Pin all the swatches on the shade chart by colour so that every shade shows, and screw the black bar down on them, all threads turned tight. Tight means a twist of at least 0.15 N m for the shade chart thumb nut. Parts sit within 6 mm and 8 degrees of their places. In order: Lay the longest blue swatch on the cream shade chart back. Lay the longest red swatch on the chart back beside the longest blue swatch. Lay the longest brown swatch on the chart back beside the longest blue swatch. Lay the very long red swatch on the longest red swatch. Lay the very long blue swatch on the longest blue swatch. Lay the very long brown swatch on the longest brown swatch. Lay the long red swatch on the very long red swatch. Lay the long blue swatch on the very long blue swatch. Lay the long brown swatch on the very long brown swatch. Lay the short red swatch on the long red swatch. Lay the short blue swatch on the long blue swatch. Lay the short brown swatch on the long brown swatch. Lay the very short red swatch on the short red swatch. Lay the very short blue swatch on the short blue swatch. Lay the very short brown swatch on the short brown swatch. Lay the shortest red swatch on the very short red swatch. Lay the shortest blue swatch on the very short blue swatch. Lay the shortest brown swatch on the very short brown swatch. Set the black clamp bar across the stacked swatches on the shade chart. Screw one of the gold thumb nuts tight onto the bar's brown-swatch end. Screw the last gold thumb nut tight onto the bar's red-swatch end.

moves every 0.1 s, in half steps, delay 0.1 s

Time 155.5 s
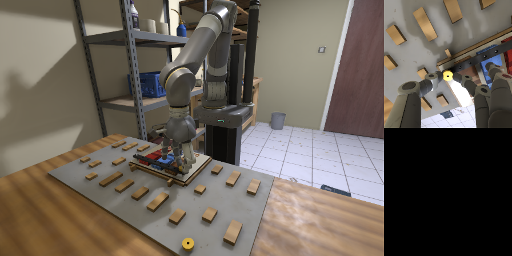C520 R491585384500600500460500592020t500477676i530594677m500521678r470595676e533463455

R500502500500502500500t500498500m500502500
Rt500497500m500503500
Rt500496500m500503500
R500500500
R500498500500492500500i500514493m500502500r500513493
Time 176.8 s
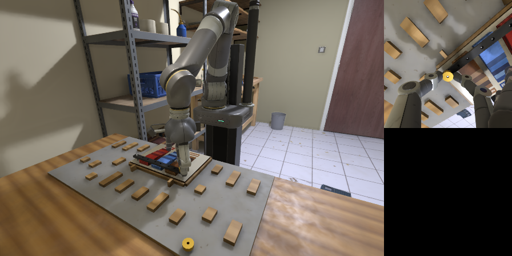C520 R491586384500600500476500597021t500476676i530624657m500521679r470624657e534464455

R500500500500506500500t500510496i500492506m500485494r500492506
R500498500500544500500t500508497i500492506m500487495r500492506e521506492
R500498500500584500500t500509497i500492505m500485495r500492506
R502500501500604500500t500510496i500492505m500485494r500492505
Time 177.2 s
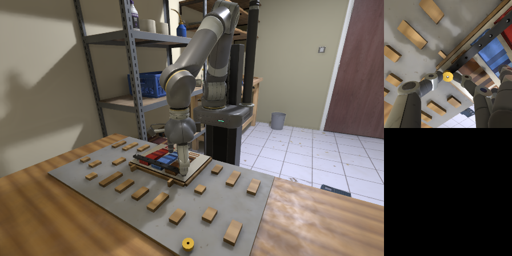C520 R491587384500600500490500600020t500477676i530615665m500520678r470615665e535464454

R502498501500606500500t500511496i500492505m500483493r500492505
R502498501500604500500i500492505r500492505
R500500500499596502500i500492505r500492505
R500498500500562500500i500491504r500492504e534518487
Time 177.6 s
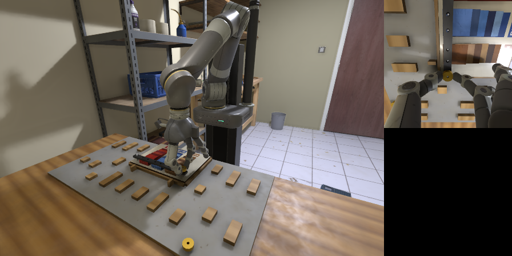C520 R491587384500600500564500577020t500477676i530605671m500520678r470605671e544468451

R500498500500522500500i500492504r500494503
hold
R500498500500500500500r500496502
R500498500500502500500
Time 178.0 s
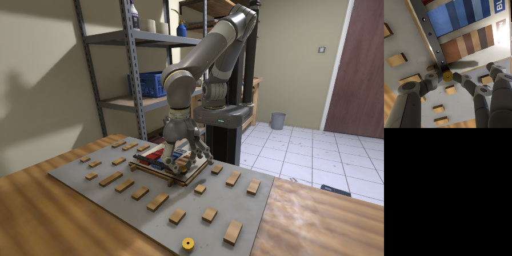C520 R491587384500600500582500557020t500477676i530596676m500520678r470598675e548470449

R500500500500516500500e533522484
R499500502500532500500e567550469
R502498501500536500500e572558467
R503498499500530500500e559554472
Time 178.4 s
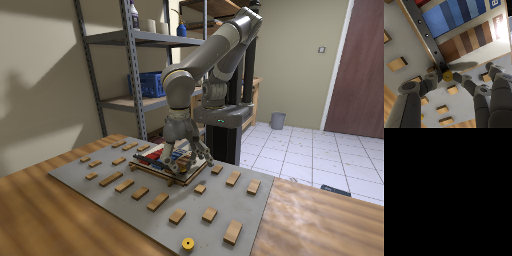C520 R491587384500600500589500546020t500476676i530595676m500520678r470595676e555475445

R499500502500518500500
hold
hold
R498500505502518501500e534544483
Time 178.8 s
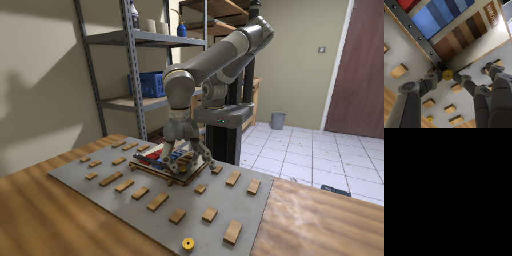C520 R491587383500600500594500533020t500476676i530595676m500519677r470595676e563482442

R498500505502534501500e560586465
R501500503500534500500e555592466
R500500504500528500500e539578472
R499500506500516500500m500486495
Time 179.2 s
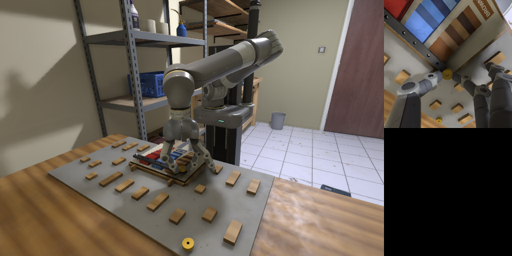C520 R491587383500600500599500516019t500476676i530595676m500518677r470595677e572496436

hold
hold
R499498502500500500500
hold
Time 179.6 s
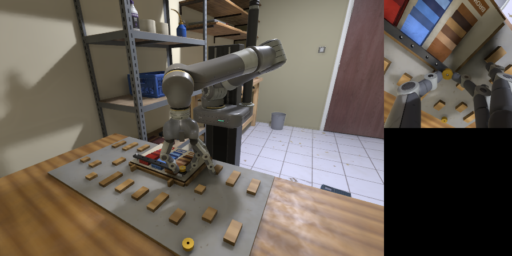C520 R491587383500600499600500510019t500476676i530595676m500518677r470595677e574502434

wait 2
R500500500500500500500
hold
Rt500513495
hold
Rt500512496m500487496
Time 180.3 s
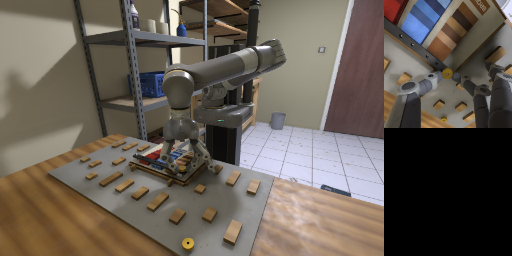C520 R491587382500600499599500510018t500476676i530595676m500518677r470595677e574502434

R500498504500500500500t500506498m500494498
R500500509502498501500t500499500m500499500e505510498
R500500509t500498500m500501500e507518494
R499498506502498501500t500498500m500503500e507520494
R498494505t500497500m500504500e505520494
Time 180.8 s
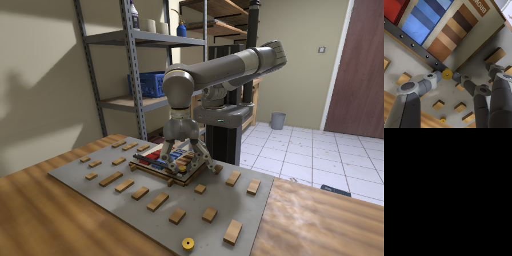C520 R491586383500600500599500511022t500474676i530595676m500519678r470595677e575503434

R499488502t500501500m500500499e503510497
R500482500t500496500i500510495m500506500r500510495e503510497
R500474500t500497499i500519490m500506500r500517491e504516495
R502474481500478500500t500497500i500520488m500506501r500519489e499524488
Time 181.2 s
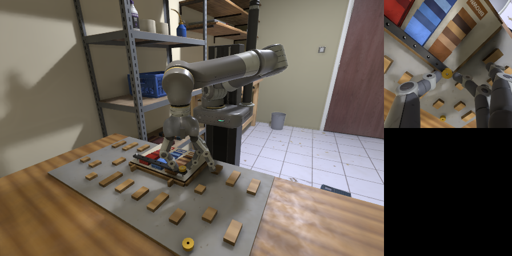C520 R491584384500600500599500512026t500472676i530596676m500522677r470596676e576506433

R504478453500446500500i500515489r500516489e483506488
R504486434501420498500i500511492r500512491e465480491
R504490423501404498500i500509492m500501500r500510492e454464495
R507496417500400500500i500507495e443456494
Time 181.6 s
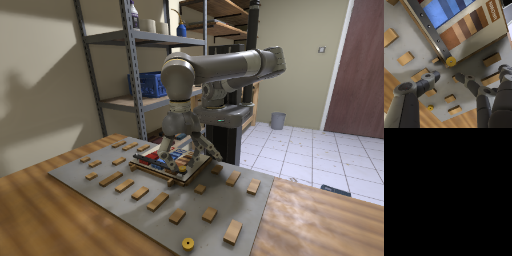C520 R492579375500600500588500547035t500469676i530618663m500527678r470618663e573507431

R507498417498400499500r500503497
R507498417498400499500r500502498
R507500417497398501500
R507500416497398501500
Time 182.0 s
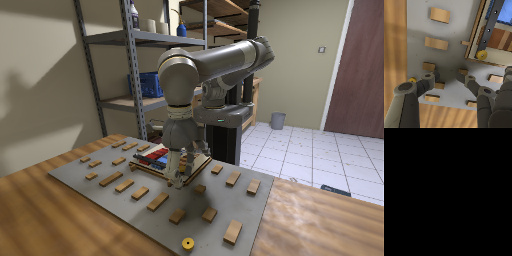C520 R493579357500600501530499595036t500469676i530625657m500528678r470624658e559500429

R506500415498398499500
R507506417498400499500
R506512424498408499500
R506516433498418499500
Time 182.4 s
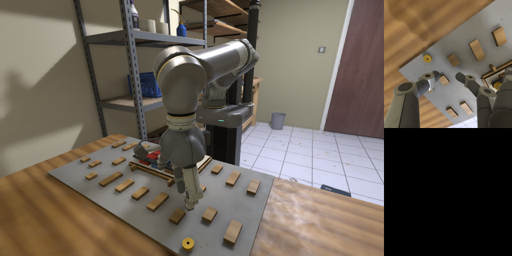C520 R495579338499600501454499589036t500469676i530625657m500528678r470625657e543503424

R503526444498432499500
R504534453499444497500
R502540466499460497500
R500544480498478499500
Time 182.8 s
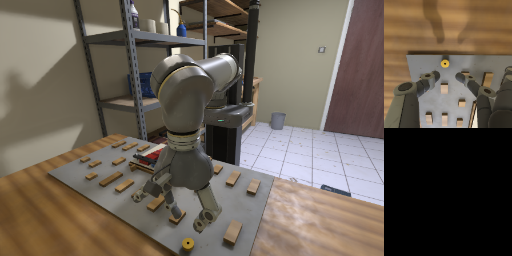C520 R496583325499600501415499552036t500469676i530625657m500528678r470625657e527516418

R501538492498492499500
R502526496498498499500
R498514499
R499506502
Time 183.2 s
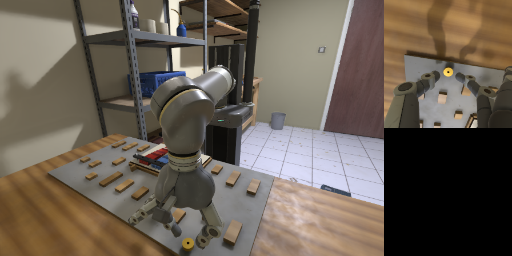C520 R496591323500600500410500543036t500469676i530625657m500528678r470625657e524523417

hold
hold
R500502500
R500512500
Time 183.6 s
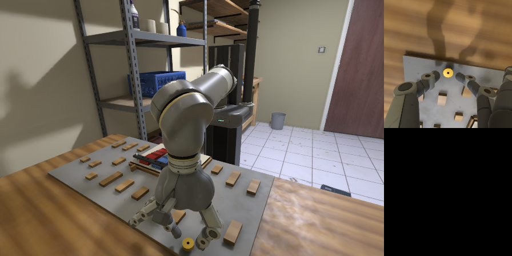C520 R496592323500600500410500543036t500469676i530625657m500528678r470625657e525522417

R500520500t500505500m500496500
R500520500m500495500
R500512500t500506500m500495500
R500504500t500506500m500495500
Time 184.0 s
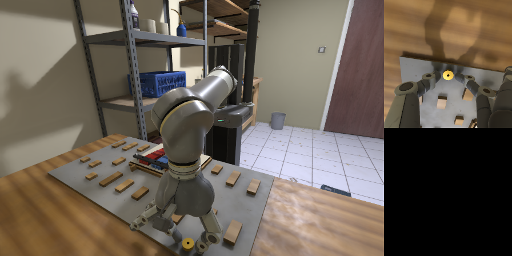C520 R496595323500600500410500543030t500472676i530625657m500525678r470625657e525523417

Rt500505500m500495500
Rt500506500m500495500
Rt500502499m500497499r500499500
R497500501t500505498i500496503m500493497r500496504
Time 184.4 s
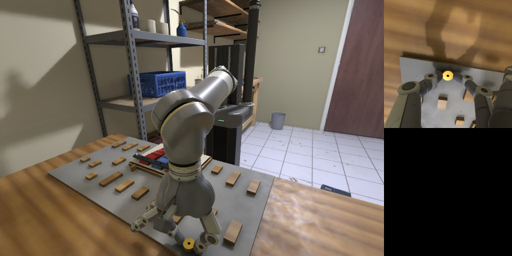C520 R496595323500600500410500543023t500476677i530625657m500522679r470625657e526523417

R497496501t500508497i500493506m500488495r500493506
R497482501i500493506r500492506
R499464502500498500500t500509497i500492506r500490508
R495444511500486500500i500492506r500493505
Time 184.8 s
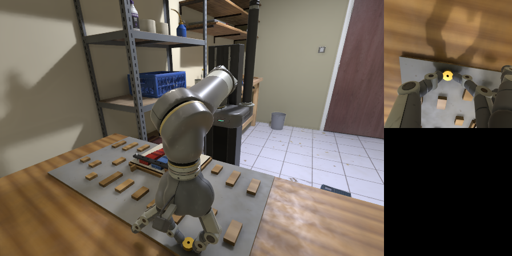C520 R496594323500600500410500543021t500476676i530619662m500520677r470617664e525523417

R485434524500470500500i500492506r500497502e521448512
R477440540500448500500i500492505r500499501e533428519
R469456554502428501500i500492505r500501499
R463472562502418501500i500493504
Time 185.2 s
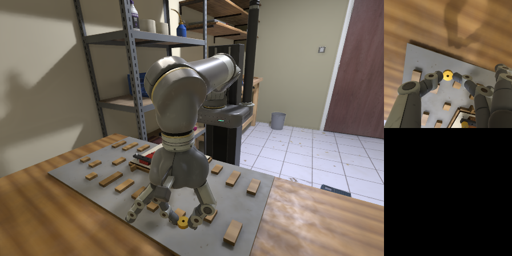C520 R493582328500600499402500521020t500477676i530610669m500520677r470606671e529511420

R461484568502412501500i500493504
R459492571502406501500i500494503r500497502
R458496573502404501500i500495502r500495503
R455498574502402501500i500496502
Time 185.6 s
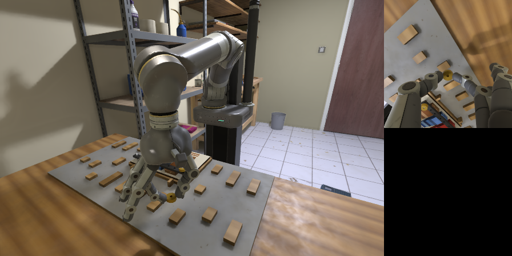C520 R485578342500600500410500456020t500477676i530601674m500520677r470607670e532493428

R455500574502402501500i500496502r500498501
R455500574502404501500r500498501e471448544
R455498574502402501500e469452545
R456498572503402499500e463454547
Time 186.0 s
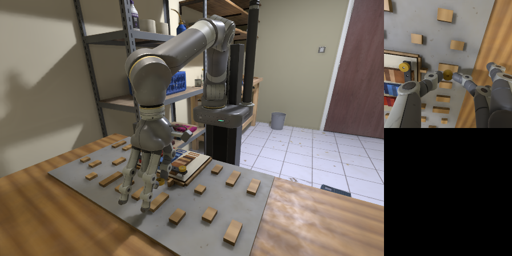C520 R475578358500600500464499407020t500477676i530596676m500520677r470603673e526479438

R455498574503402499500i500499500r500498501e461458548
R455500574502402501500e463462549
R458498573500404500500e464466550
R459498571500406500500
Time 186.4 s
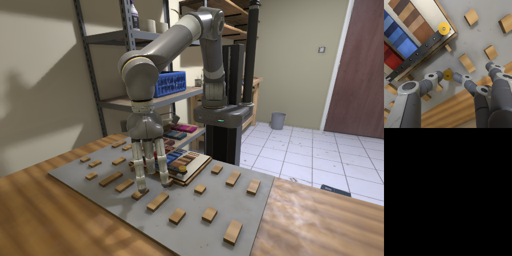C520 R465578375500600500538500408020t500477676i530595676m500520677r470601674e517469449

R457500571502406501500
R458500569502408501500
R461500568502410501500
R461500568502410501500
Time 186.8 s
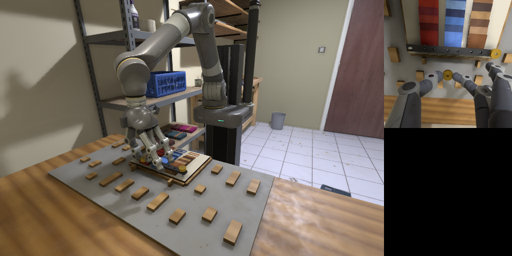C520 R456578390500600499590500456020t500477676i530595676m500520677r470601674e510463460

R459502567503410499500
R464504560503418499500
R469508550500432500500
R479510537500452500500e475496526
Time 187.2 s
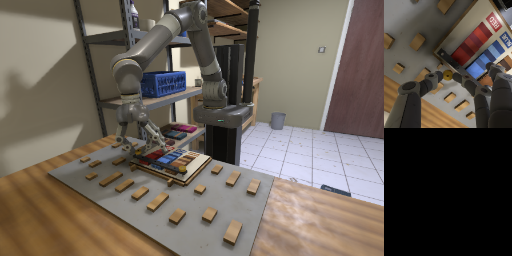C520 R447578405500600500598500521020t500477676i530595676m500520677r470601674e503460469

R488512521500474500500e472500523
R493508510500488500500e480500515
Re490500507
hold
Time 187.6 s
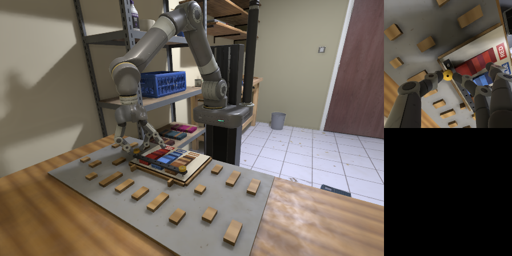C520 R444581410500600500590500544020t500477676i530595676m500520677r470601674e498459474

hold
hold
R494502513
R489504524e490498517
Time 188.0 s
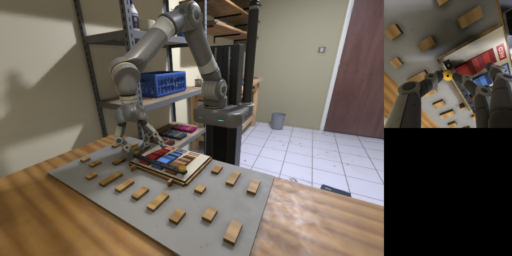C520 R444581410500600500590500545020t500477676i530595676m500520677r470601674e498459475

R491504520
R497504507
hold
R500500500
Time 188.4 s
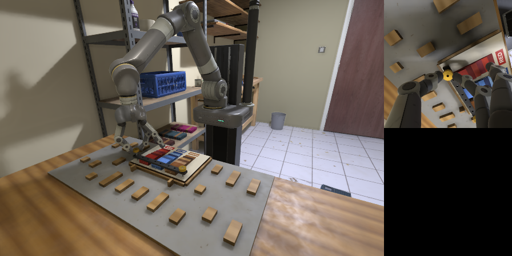C520 R443582413500600500590500544020t500477676i530595676m500520677r470601674e496459477

hold
hold
R502500501
R501502503e493500506
R500504500e488502508
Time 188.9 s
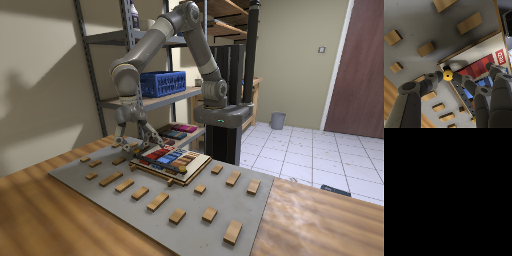C520 R443582414500600500590500544020t500477676i530595676m500520677r470601674e496459477

R500506500e489502504
R500508500e493502501
R502508501
hold
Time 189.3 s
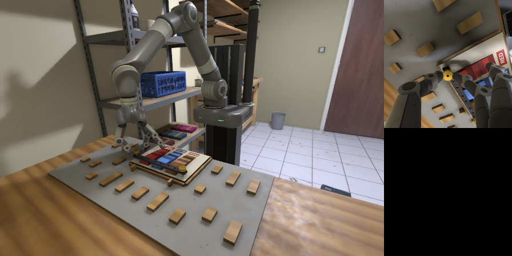C520 R443583414500600500590500544020t500477676i530595676m500520677r470601674e494459478

hold
hold
R500500500
hold
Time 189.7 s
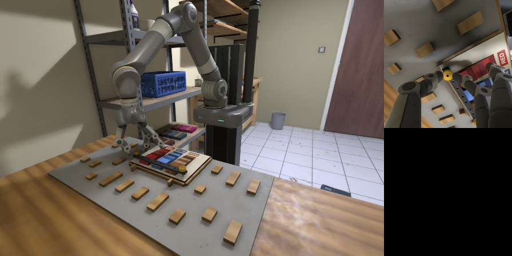C520 R443584414500600500590500544020t500477676i530595676m500520677r470601674e494459478

R500504500
R500508500
hold
hold
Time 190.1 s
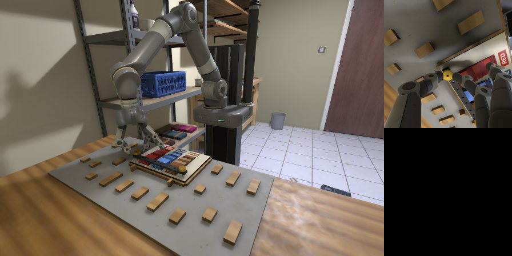C520 R443585414500600500590500544020t500477676i530595676m500520677r470601674e494460477

R501500498
hold
hold
R501500498500544500500
R501500498500588500500
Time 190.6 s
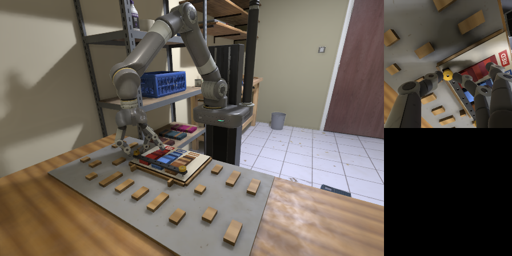C520 R443585414500600500590500544020t500477676i530595676m500521677r470601674e493460477

R501500498500602500500
R500500500500604500500
R500500500500604500500
R500500500500604500500
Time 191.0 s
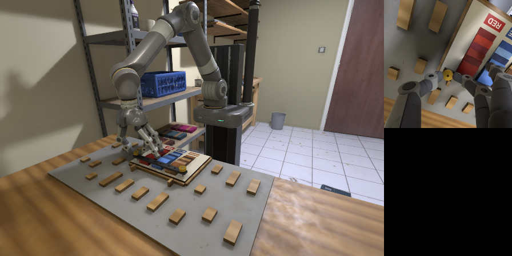C520 R442585414500600500596500474020t500477676i530595676m500521677r470601674e497460474

R500500500500604500500
R500500500500606500500
R500500500500608500500
R500500500500610500500e525502478
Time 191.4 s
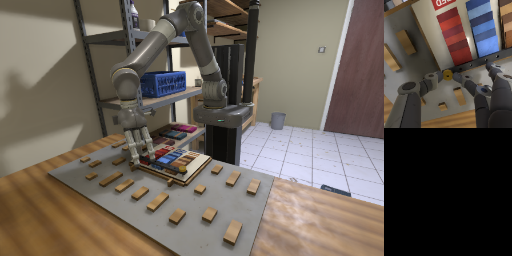C520 R442585414500600500548500412020t500477676i530595676m500521677r470601674e501460471

R500500500500610500500
R500500500500608500500
R500500500500608500500
R503500499499608502500
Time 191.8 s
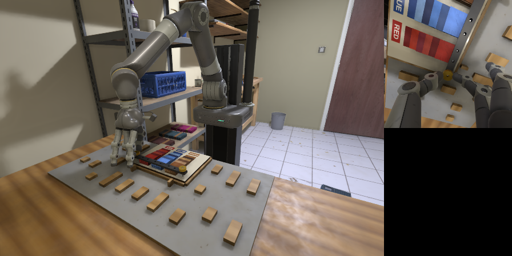C520 R442585414500600500466500406020t500477676i530595676m500521677r470601674e505461466

R503500499499608502500
R500500500498610499500
R500500500498610499500e528510473
R500500500500608500500
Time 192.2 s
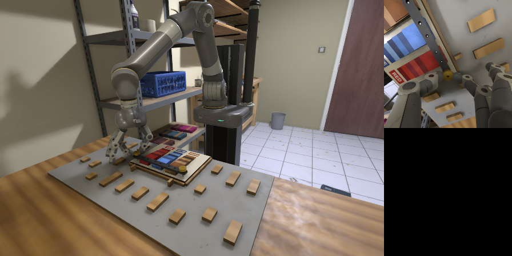C520 R442585414500600500407500462020t500477676i530595676m500521678r470601674e510462462

R501500498500608500500
R500500500500608500500
R502500501500608500500
R500500500500610500500m500489497r500498500
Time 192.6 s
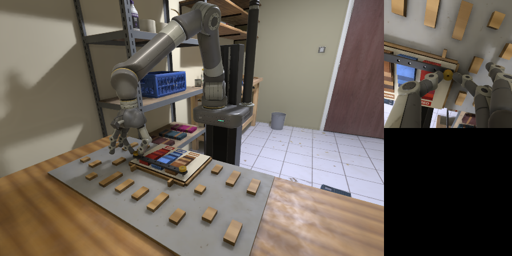C520 R442585414500600500410500543020t500477676i530595676m500521678r470601674e516465455

R500500500500610500500
R500500500502608501500r500498501e537530457
R500500500502608501500r500496502
R500502500500606500500t500507498m500490497
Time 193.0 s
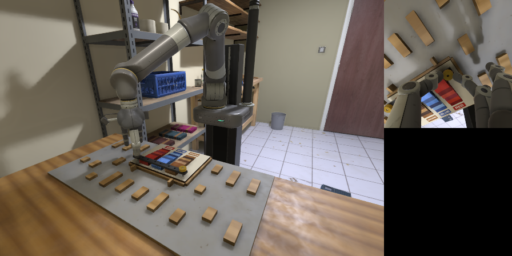C520 R442585414500600500472500596020t500477676i530595676m500521678r470599675e523470447

R500500500500576500500t500503499m500495499r500499500
R500500500500532500500t500499500m500500499r500503499
R500502500500506500500t500498500m500502500
Rt500497500m500502500r500502499
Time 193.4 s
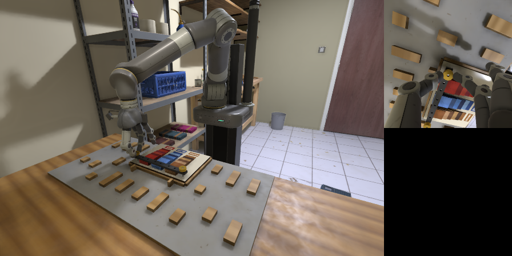C520 R443585413500600500527500596022t500477676i530595676m500522678r470597676e528475441

Rt500496500m500504500
hold
R499498502500498500500i500505497m500502500r500505497
R499498502500466500500i500516491r500515491
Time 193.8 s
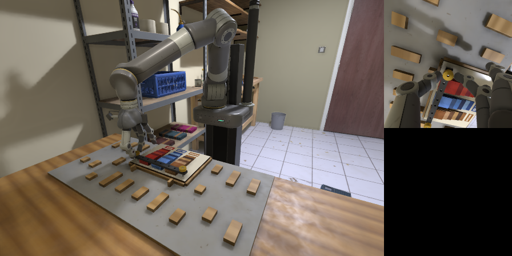C520 R443585413500600500527500596029t500473676i530595676m500526678r470598675e528475441

R500500500500422500500t500499500i500520488r500516490
R500498500500396500500i500518489r500516489
R500498500500390500500i500512492r500512491
R500498500500390500500i500509493r500509493
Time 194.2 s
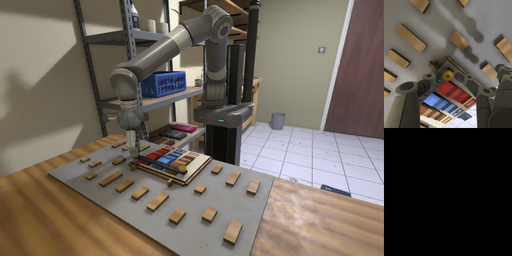C520 R442585414500600500477500597031t500472676i530613665m500526678r470614665e524470447

R500500500500392500500i500507494r500506495
R500500500500392500500
R500500500500392500500r500502498
R500498500500392500500i500502499
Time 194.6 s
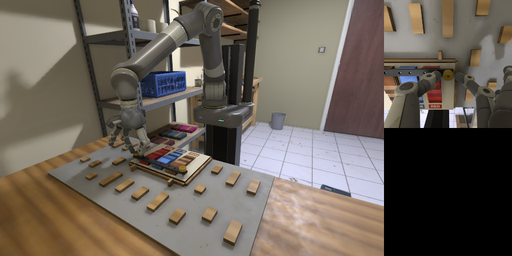C520 R442585414500600500412500548031t500472676i530623658m500526678r470623658e516465455

R500498500500392500500
R499500502501392498500e479492523
R499500502501392498500
R500500500500390500500
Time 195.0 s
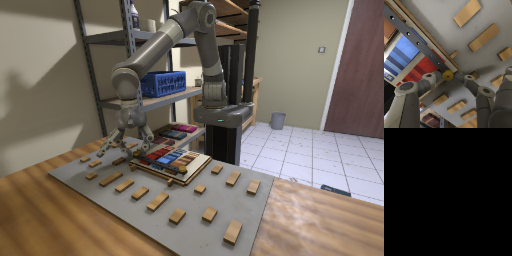C520 R442585414500600500405500467031t500472676i530625656m500526678r470624657e511462461

R500500500500392500500
R500500500500392500500
R500500500500392500500
R500500500500392500500
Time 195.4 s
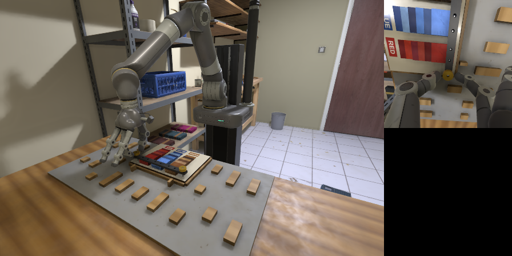C520 R442585413500600500461500408031t500472676i530625657m500526678r470624657e505461466

R500500500500390500500
R500500500500392500500
R500500500500392500500
R500500500500394500500e486500511
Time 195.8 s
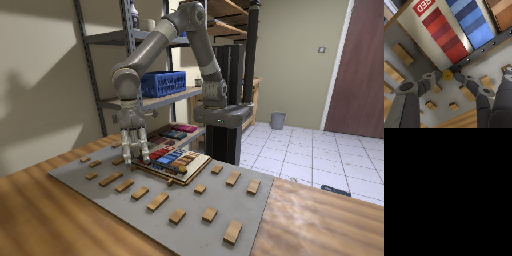C520 R442585413500600500543500409031t500472676i530625657m500526678r470624657e501460471

R500500500502396501500
R502500501502396501500
R500500500501396498500
R500500500501396498500
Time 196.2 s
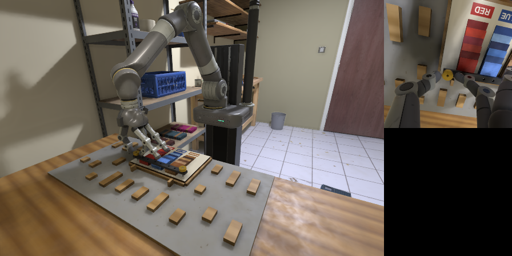C520 R443585413499600500595501469031t500472676i530625657m500526678r470624657e497459474

R500500500500396500500
R500500500500418500500t500505500m500495500
R500500500500458500500
Rt500505500m500495500
